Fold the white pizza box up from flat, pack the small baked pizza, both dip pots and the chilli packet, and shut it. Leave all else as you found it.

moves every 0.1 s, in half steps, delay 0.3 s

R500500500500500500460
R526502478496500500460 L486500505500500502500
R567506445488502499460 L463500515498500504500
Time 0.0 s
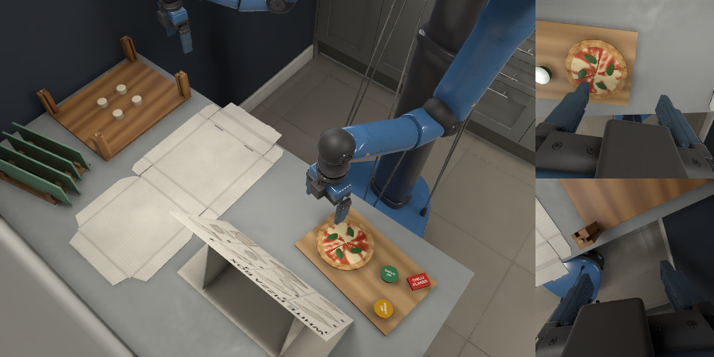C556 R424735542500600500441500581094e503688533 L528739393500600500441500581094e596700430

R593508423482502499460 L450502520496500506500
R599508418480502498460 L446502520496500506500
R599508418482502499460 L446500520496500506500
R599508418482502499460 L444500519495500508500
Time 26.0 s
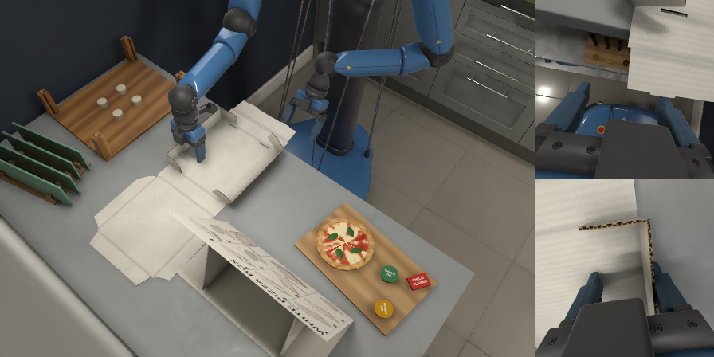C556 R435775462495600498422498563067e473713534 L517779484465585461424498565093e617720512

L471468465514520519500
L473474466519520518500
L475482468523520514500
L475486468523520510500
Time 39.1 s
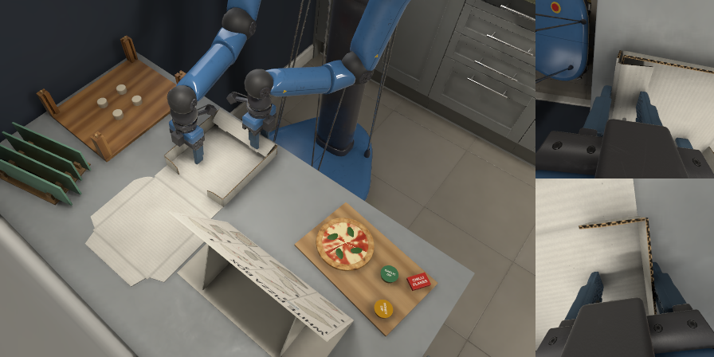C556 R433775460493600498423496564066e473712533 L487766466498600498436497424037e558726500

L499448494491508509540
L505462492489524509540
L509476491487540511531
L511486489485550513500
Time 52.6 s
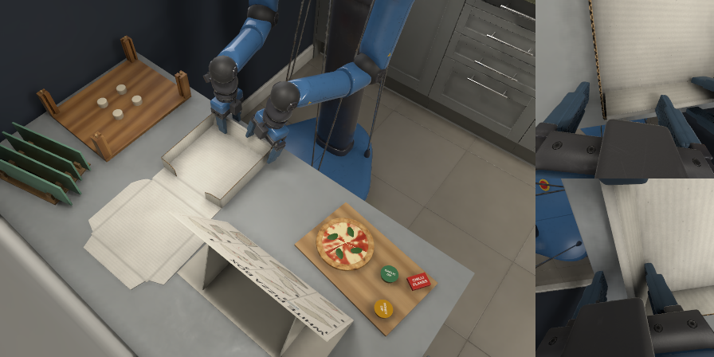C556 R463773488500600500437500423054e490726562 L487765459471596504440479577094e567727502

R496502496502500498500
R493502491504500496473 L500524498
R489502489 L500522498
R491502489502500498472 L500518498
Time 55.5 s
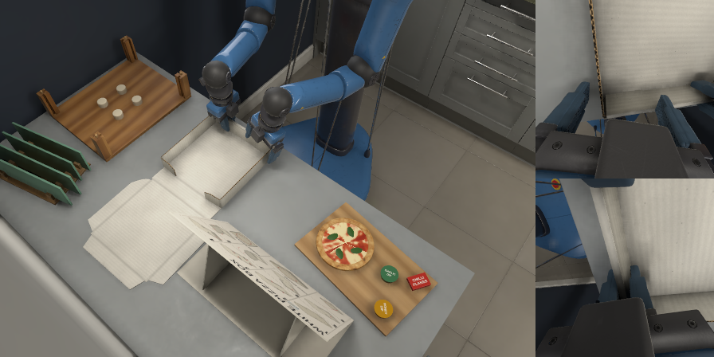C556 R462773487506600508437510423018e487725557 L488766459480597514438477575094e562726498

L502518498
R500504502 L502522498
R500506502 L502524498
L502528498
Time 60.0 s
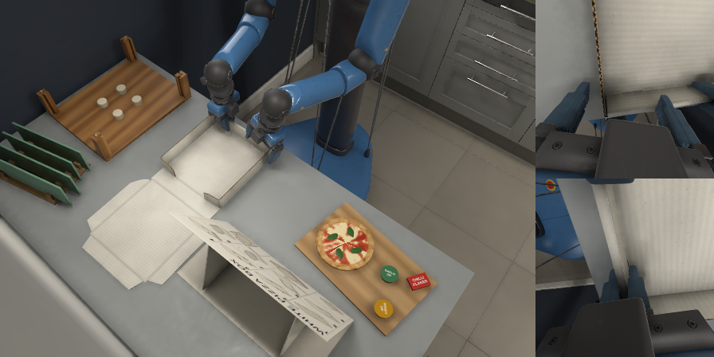C556 R462773487503600504437505423013e488719559 L488765459481597514437477574094e562720498

L497494510492564497460
L497502512492568497473
L499506512492570495500
L497506512492572495500
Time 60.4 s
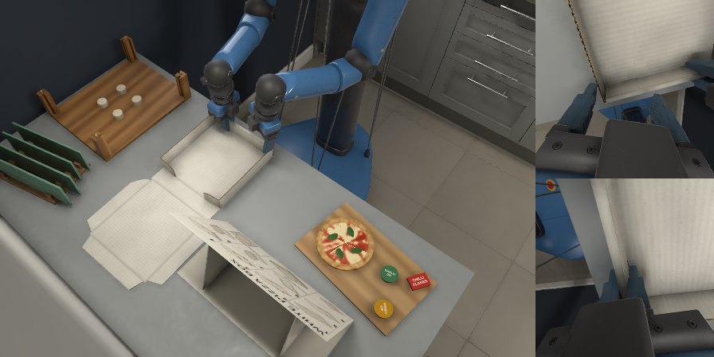C556 R462773487503600504437505423013e488719559 L488757461488598513458483589067e559719496

L497506512492572497500
L497508512492570497500
L497512510494564498500
L497522508496554496500
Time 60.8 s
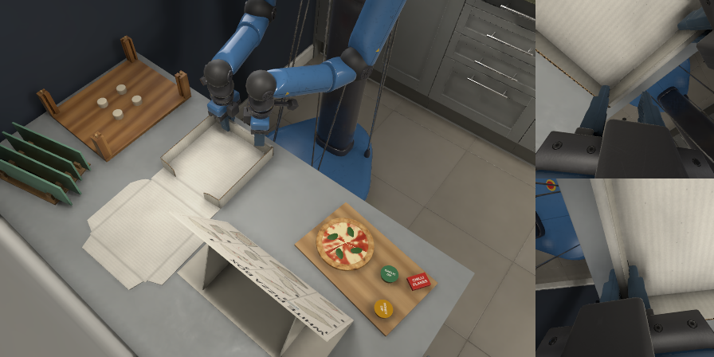C556 R462773487503600504437505423013e488719559 L487757463497599511510490599040e556718496

R500502500502500498500 L500532506498542496500
R500502500504500496500 L500548504502524496500
R500502500509500493500 L502560504506508495500
R500504500511500491500 L502552502508500495500
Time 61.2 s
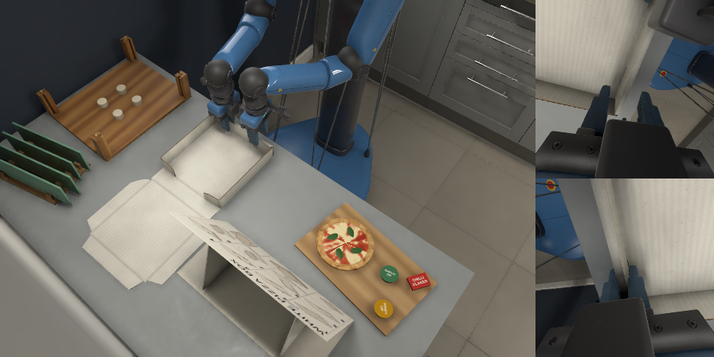C556 R462773487503600504437505423013e488719559 L486761465504600506555493583040e554718497

R500504500511500491500 L500536498506498497460
L498518498
L500504500
hold
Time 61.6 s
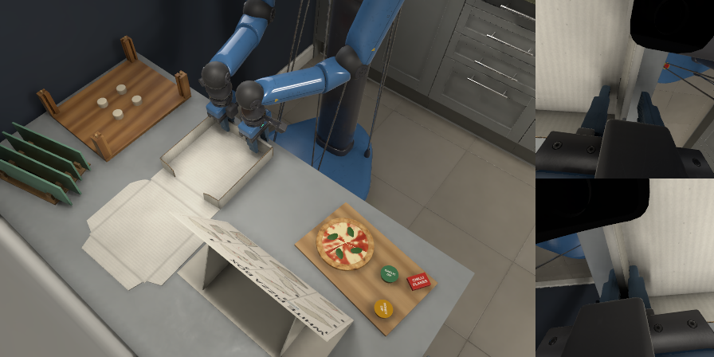C556 R462773487506600508437510423014e487718557 L487772466508599510563487576040e553717497

hold
hold
hold
hold
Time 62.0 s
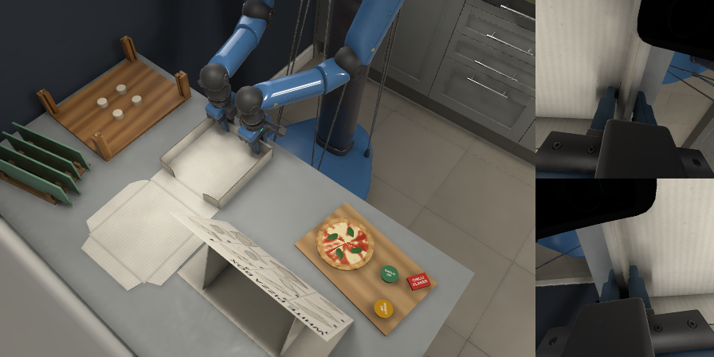C556 R462773487508599509437512423015e487718556 L487774466509599511563486577019e553717496

hold
R502504502502500498500 L500502500500500498500
R502504502500500500500 L500500500498500500500
R502502502500500502500 L500500500498500502500
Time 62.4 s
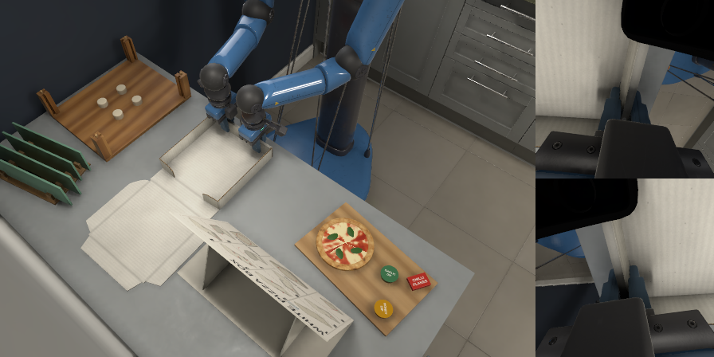C556 R462773486508599509437512423015e486718555 L487774466508599509563488577015e553717497

R502502502498500502500 L500500500496500502500
R500502502498500504500 L500498500496500504500
R500502502496500504500 L500498500496500504500
hold
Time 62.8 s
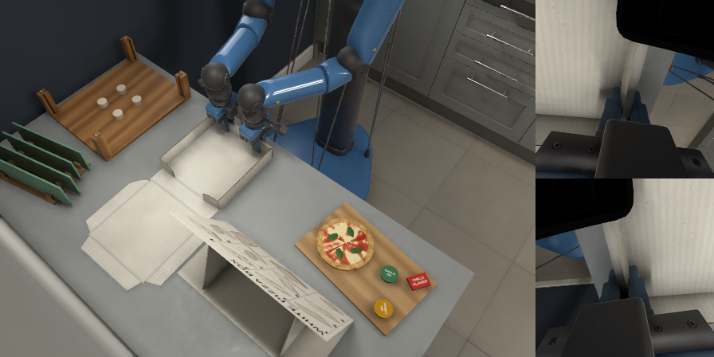C556 R462773486506600508437510423014e487718557 L487774466506600508563490577014e555718498

hold
R502502502504500496500 L500500500504500496500
R502504502509500493500 L502502502509500493500
R502504504511500491500 L502502502511500491500
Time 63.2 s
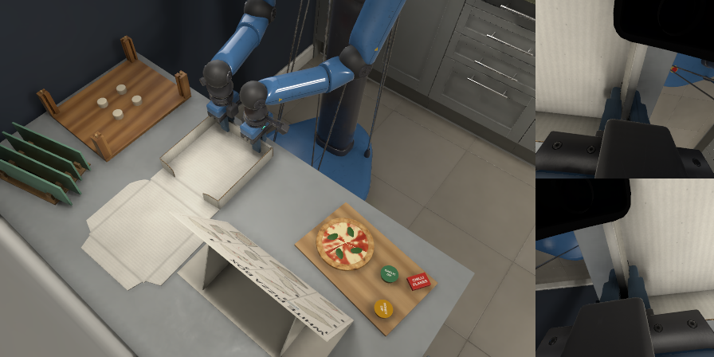C556 R462773486504600504437506423013e488719559 L487774466503600504564495577013e556719499

R502504502511500491500 L500502502511500491500
R502506502
hold
hold
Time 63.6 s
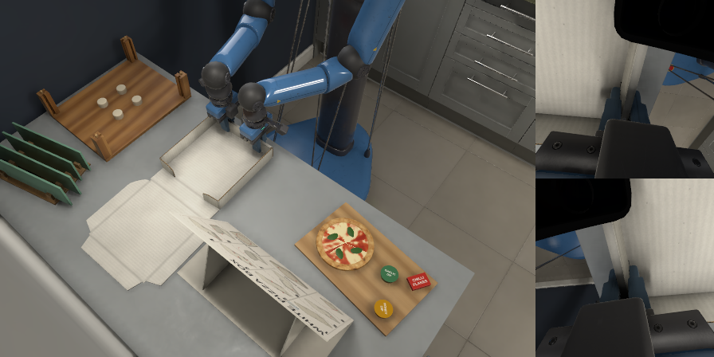C556 R462773487506600507437510423014e487718557 L487774466506600507563491577014e554718498

L498500500500500500500
hold
hold
hold
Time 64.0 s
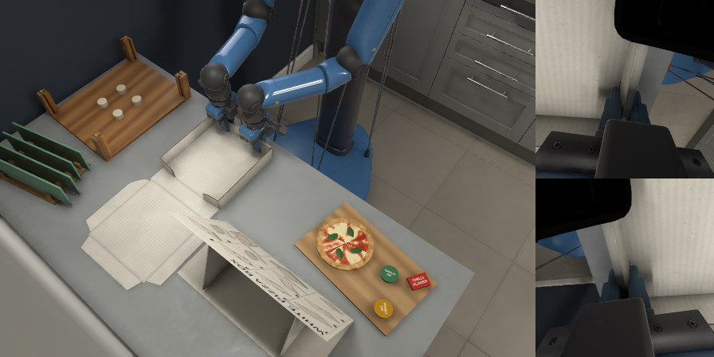C556 R462773487508599509437512423014e487718556 L487774466507599508563489577014e554718497

L498500500500500500500
hold
hold
hold
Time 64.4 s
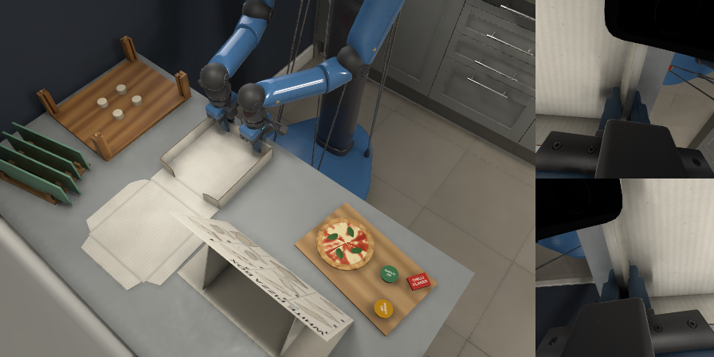C556 R462773487508599509437512423015e487718556 L487774466506600507563491577014e554718497

L500500500502500498514
hold
hold
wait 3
L498494498
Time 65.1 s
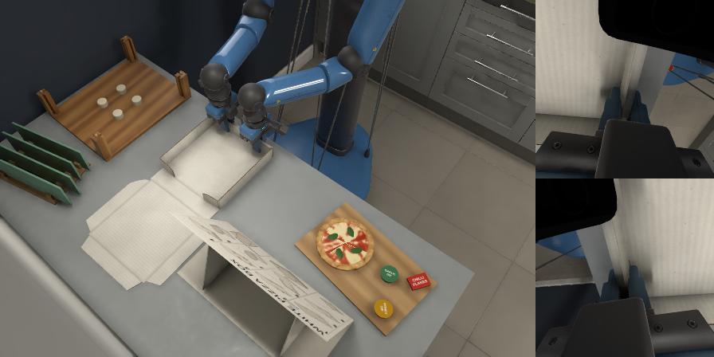C556 R462773487508599509437512423015e487718556 L487774466506600507564491577022e555718498

L496468496498500502500
L497444494491500507500
L500444500487500509500
L505460506489500507500
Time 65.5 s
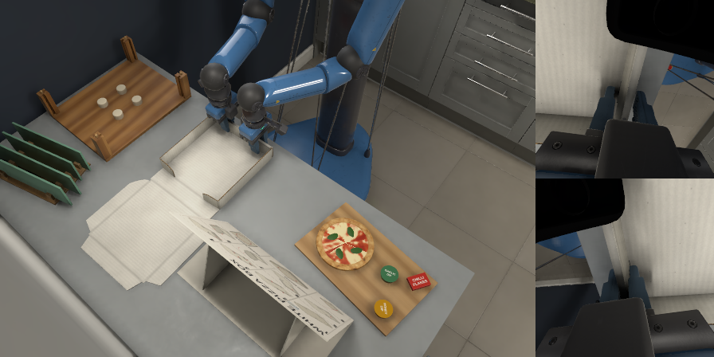C556 R462773487508599509437512423015e487718556 L487772466506600507563490577028e554718497

L509486511
L511508513
L505518508
L502520502
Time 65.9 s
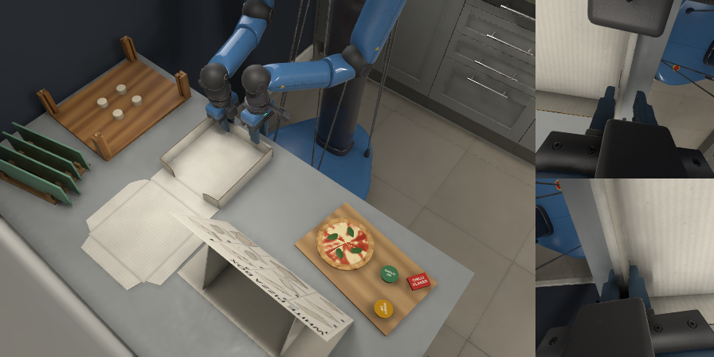C556 R462773487508599509437512423015e487718556 L487762467500600500564500577028e557719500

hold
hold
hold
L502522502
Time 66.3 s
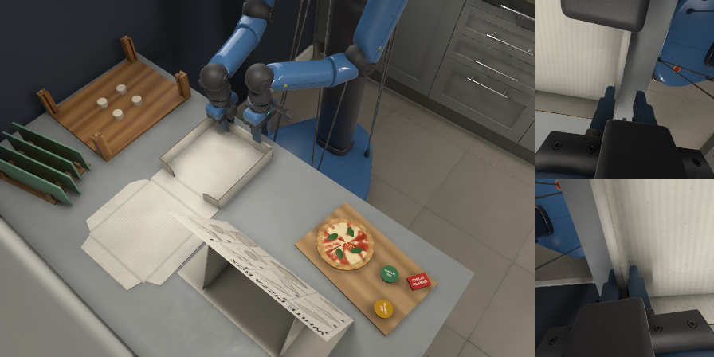C556 R462773487508599509437512423015e487718556 L488763468499600499564501577028e560719501

R502508502 L504524504
R502510502 L504528504
L504530504
R502512502
hold
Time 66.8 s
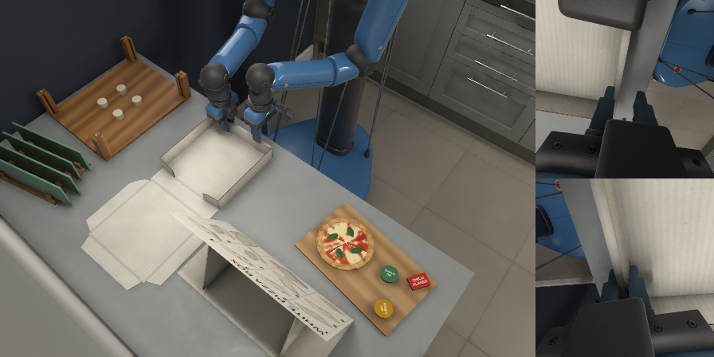C556 R462773487508599509437512423015e486718555 L488763468499600498563502577028e560720501

L504530504
hold
hold
hold
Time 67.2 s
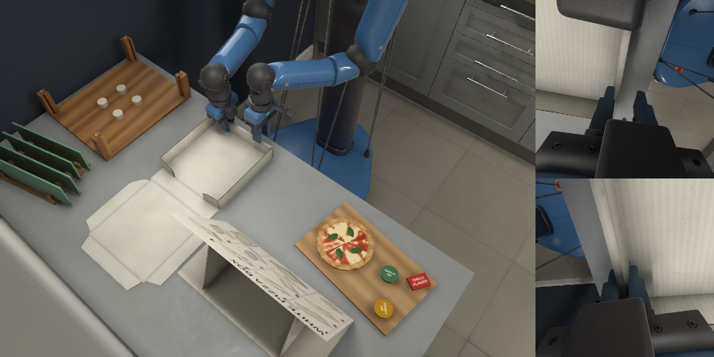C556 R462773487508599509437512423015e486718555 L488763468498600498563503577029e560720501

R500508500504500496510
R498504498502500498507
hold
R498502498
hold
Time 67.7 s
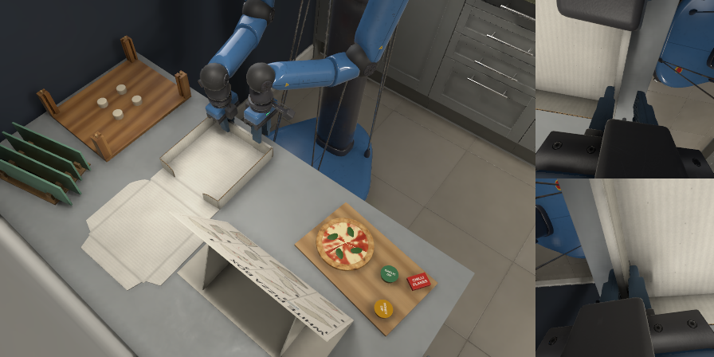C556 R462773487508599509437512423015e486718555 L488763468498600498563503577029e560720501

hold
hold
hold
hold
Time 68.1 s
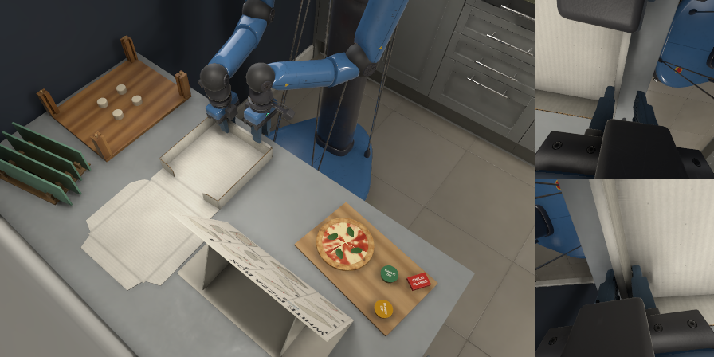C556 R462774487508599509437512423022e486718555 L488763468498600498563503577028e560720501

hold
R498502500
hold
hold
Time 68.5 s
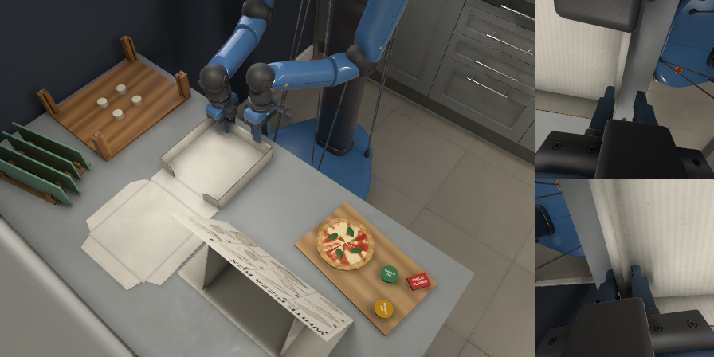C556 R462773487508599510437513424022e486718555 L488764468498600498563503577028e560720501

hold
L504522504
L504516504
L504508504
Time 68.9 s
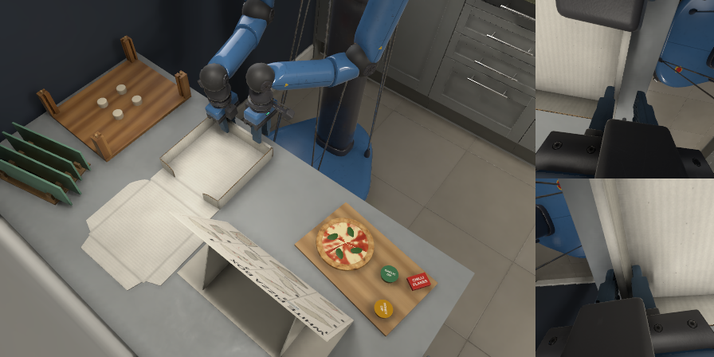C556 R462773487508599510437513424022e486718555 L488764468498600498563503577029e560720501

L504502504
L502496502
L502490502
L500492500
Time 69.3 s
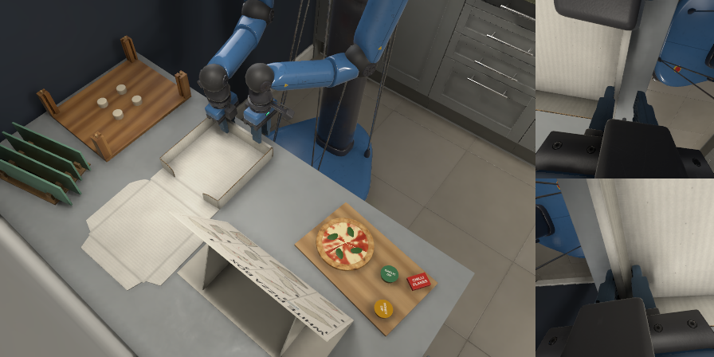C556 R462774487508599510437513424022e486718555 L488763468499600499563502577029e560720501

hold
L500500500
hold
hold
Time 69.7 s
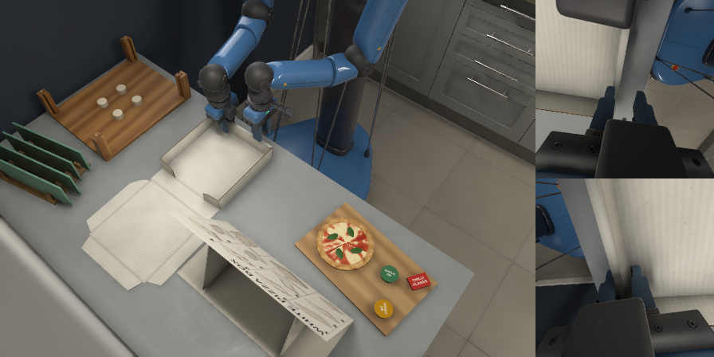C556 R462774487508599510437513424022e486718555 L489762468500600500564500577028e559720501

L500500500
hold
L502500502
L502498504
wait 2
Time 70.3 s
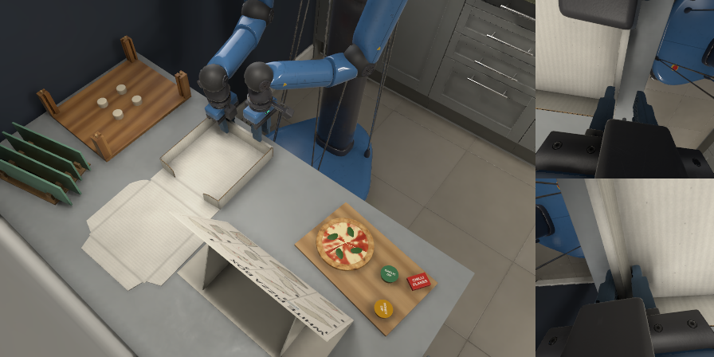C556 R462774487508599510437513424022e486718555 L489762468501600500564500577028e559719501

hold
R500500500500500500478
hold
R502500502
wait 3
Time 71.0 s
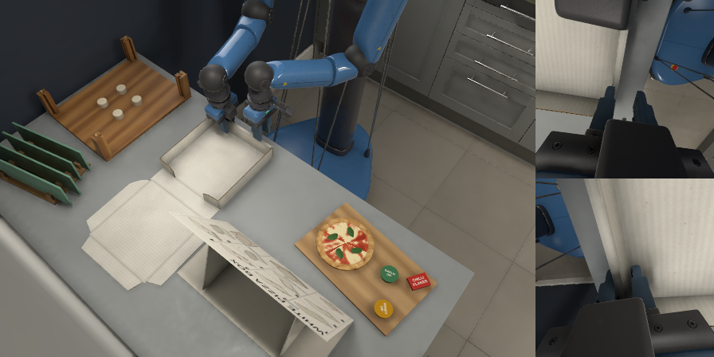C556 R462774486508599510437513424021e486718555 L489762469501600500564500577028e560720501

L500504500
L500508500
L502512500
R500502500 L502512500
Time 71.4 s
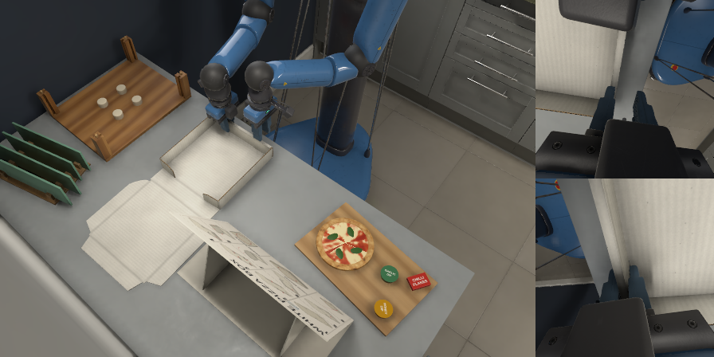C556 R462774487507599509437511423015e487718556 L489762469501600500564500577028e560720501

L502512500
R500504500 L502518502
L502520502
hold
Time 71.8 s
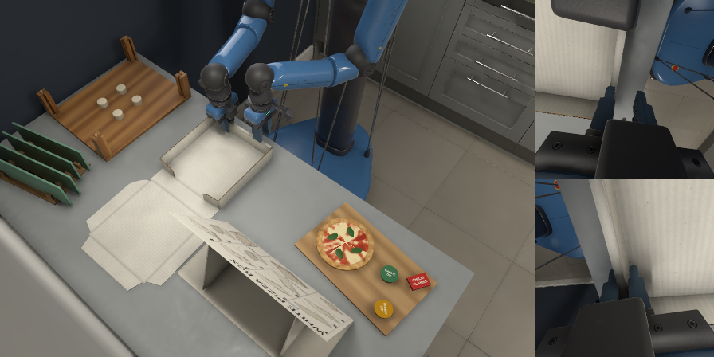C556 R462774487507599508437511423015e487718556 L489763469500600500564500577028e560720501

R500504500502500498510
L502520502
R500504500504500496500
hold
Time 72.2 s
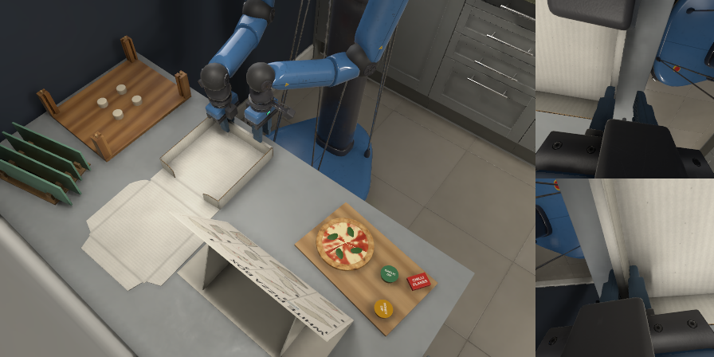C556 R462774487507599508437511423014e487718556 L489764469499600498564502577028e561720502

hold
R498500498
hold
hold
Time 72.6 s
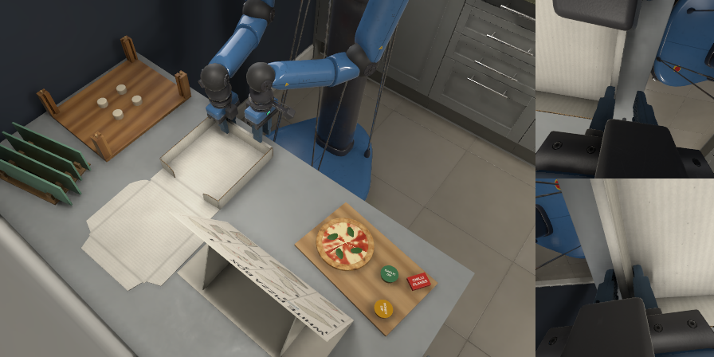C556 R462774487508599509437512423025e487718556 L489764469499600498564502577028e561720502

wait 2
R496470496491500507507 L500494498502500500500
R493440491485500513500 L495472492498500502500
R489432485485500513500 L476468474496500502500
R482438476487500511500 L461478457498500502500
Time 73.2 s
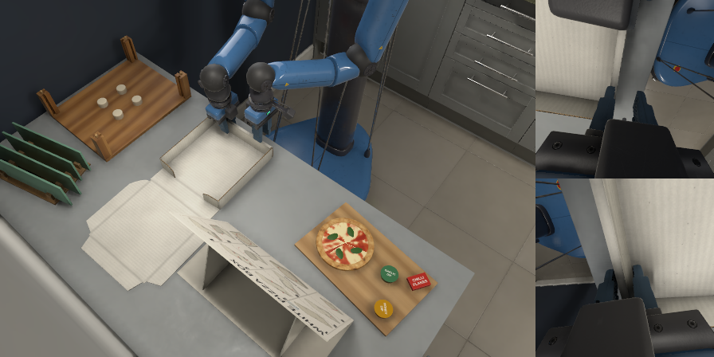C556 R462774487508599510437513423025e486718555 L489764469499600498564502577028e561720502

R465460457491500507500 L453488442498500502500
R451482442494500505500 L451494438498500504500
R456494446 L458498450498500502500
R469498463 L471500465498500502500
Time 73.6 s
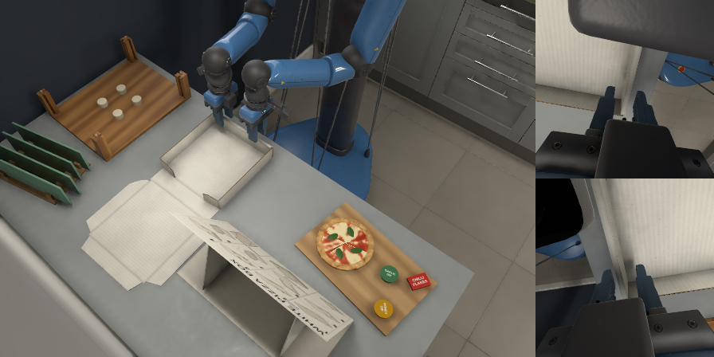C556 R459761484499600498436498423032e488719557 L484758463498600496564504577028e556718499

R485498483 L487498485
R498496498498500502500
hold
hold
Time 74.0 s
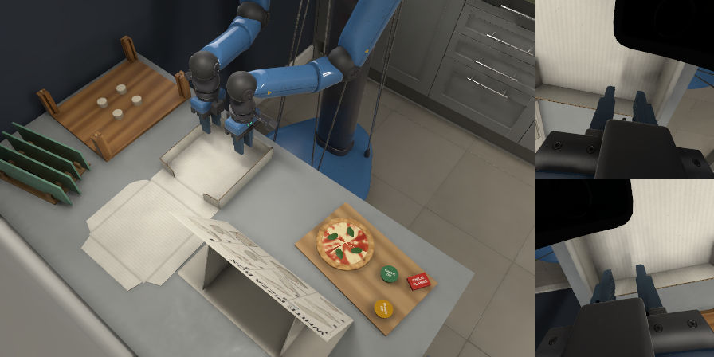C556 R450758473497600496436495423032e483715548 L475758452496600495564506577028e547715493

hold
hold
L498502498
R502500500
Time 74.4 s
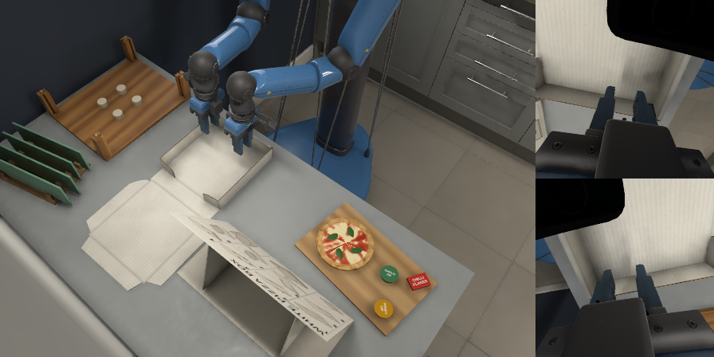C556 R450758473496600495436494423032e483715548 L475757452496600495564507577028e546714492

hold
hold
hold
hold
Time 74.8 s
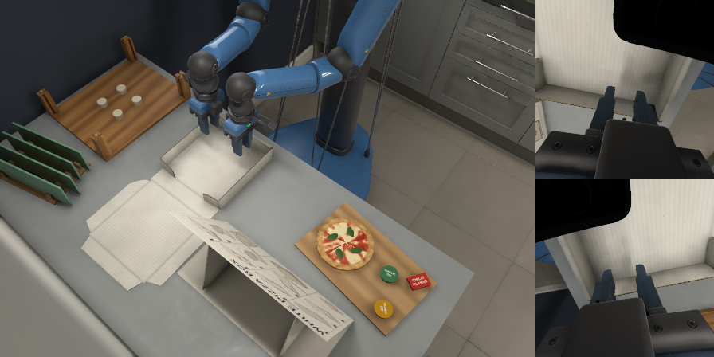C556 R450758472496600495436494423032e483715547 L475758452496600495564507577028e546714492

B502501500
B509504500
B517507500
B522510500
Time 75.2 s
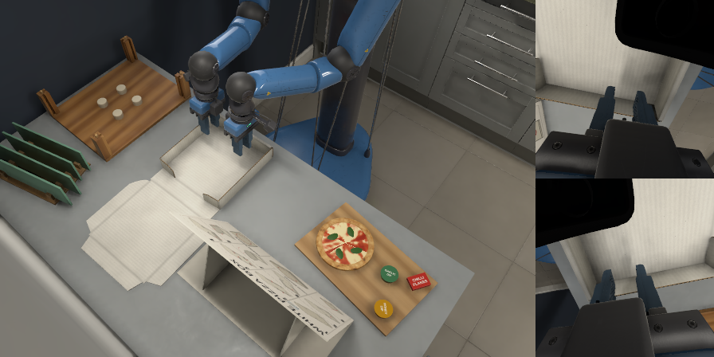C556 R450758472496600495436494423032e483715548 L475758452496600495564507577028e546714492

B522510500
B518508500
L500498502 B510504500
hold
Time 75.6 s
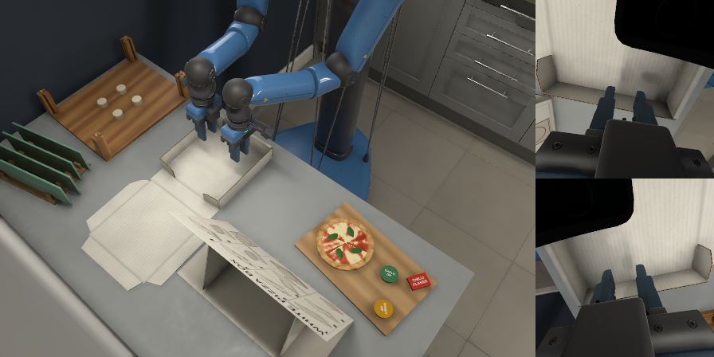C556 R448758465496600495436494423032e481715541 L472758444496600495564507577028e544714486

hold
hold
hold
hold
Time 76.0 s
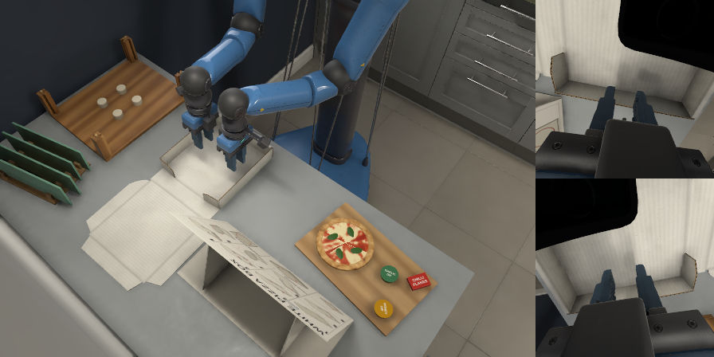C556 R446758460496600495436494423032e479715535 L471758439496600495564507577028e543714480

hold
hold
hold
R498496506498506500500 L506496500500494502514
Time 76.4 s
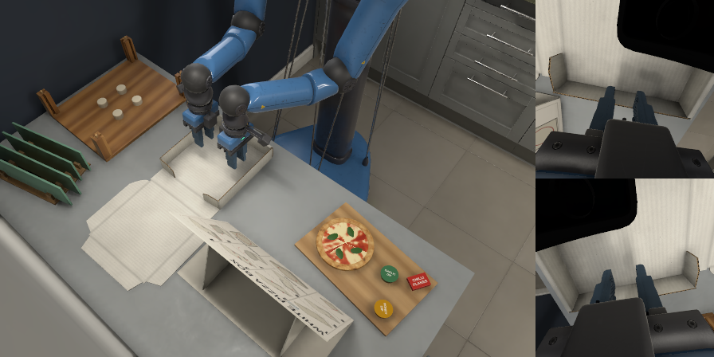C556 R447758460496600495436494423032e479715536 L471758440496600495564507577028e543714481

R475488516490532497500 L533496487500470506500
R450480526482558497500 L563496471499442510500
R439476531480570494500 L575496464501430512500
R437474535478572494500 L577494464501428512500
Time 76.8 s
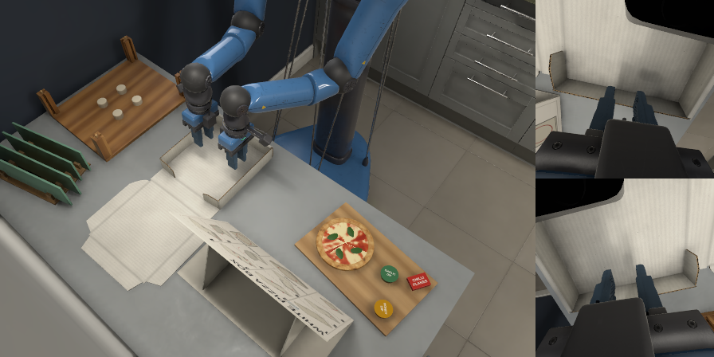C556 R446757461496600494433493426032e479715536 L472757440495600494560508580028e543715480

R437474535478572494500 L577494464499428510500
R435474535480574494500 L575494464499428510500
R435474535480574494500 L574498460499428510500
R435474535478572496500 L570500452501428510500
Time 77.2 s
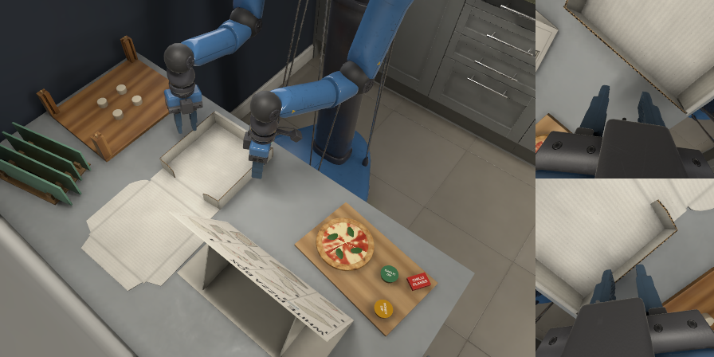C556 R432752468494598480405488472032e477717543 L489756432489599491510510599042e555719483

R435474535478572496500 L567502445503428508500
R437474533480570496500 L563506441503428506500
R450480528484556497500 L558510433506428504500
R466488521490538497500 L552512426506430504500
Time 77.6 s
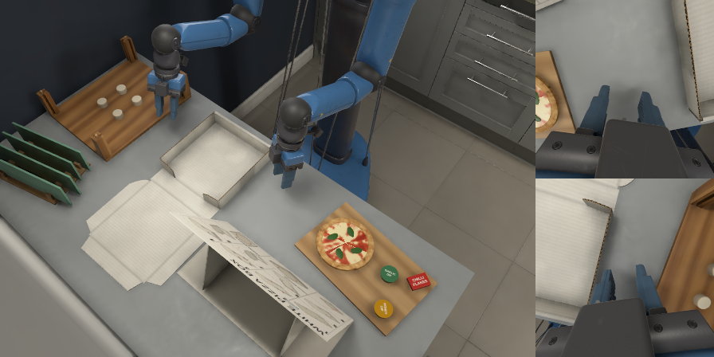C556 R418746476484594471405493529032e477718549 L505756422488598485456508589042e564720487

R483494511494520498500 L547516418508428503500
R494498501498506500500 L543520411510428503500
L542520409510428503500
L539520413510432501500
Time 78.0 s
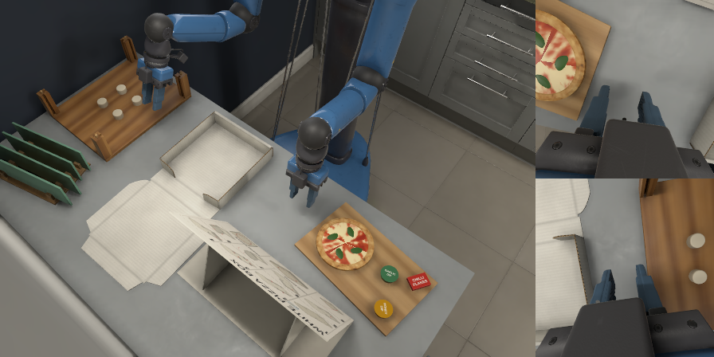C556 R408743482475592469422500563032e476719551 L517758407493599485415502553042e564720482

L530516430508446501500
L520510453506462502500
L510502479502482500500
L502498494
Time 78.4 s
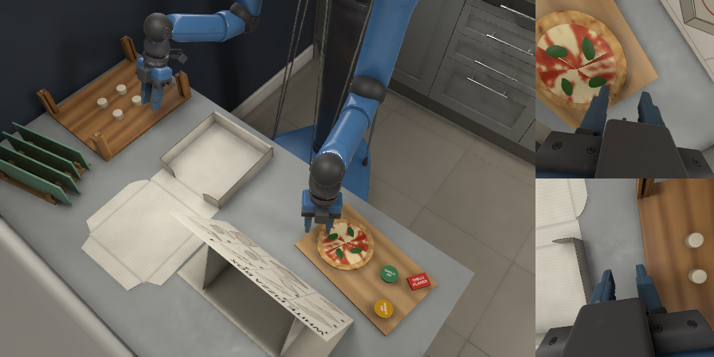C556 R408743482475592469423500563032e476719552 L526763387498600491400498503042e560715467

L500500500500500500500
L500500500
hold
hold
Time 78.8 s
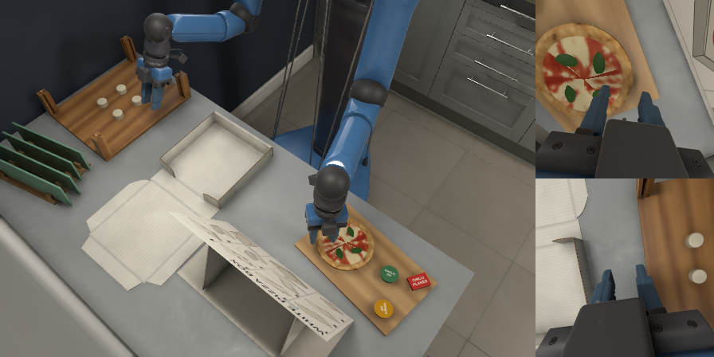C556 R408743482475592469423500563032e476719552 L528764383499600492401498490042e559713461

hold
R502498502 L500498502
R502496502
hold
hold
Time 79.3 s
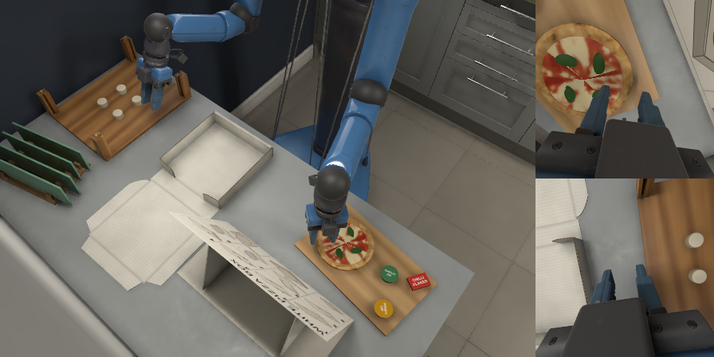C556 R408743482475592469423500563032e476719552 L528764382499600493401498490042e559713461

hold
L504516498506500495500
L508534499513500489500
L504532498511500491500
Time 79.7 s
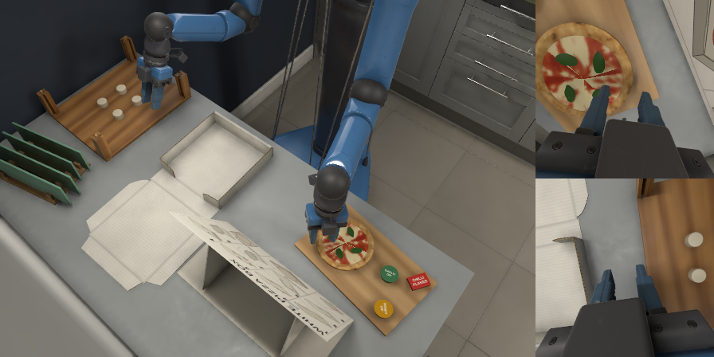C556 R408742482475592469423500563032e476719552 L528764383499600492401498490042e559713461

L502524498506500495500
R500500500 L502520500
L502516502
L502508500
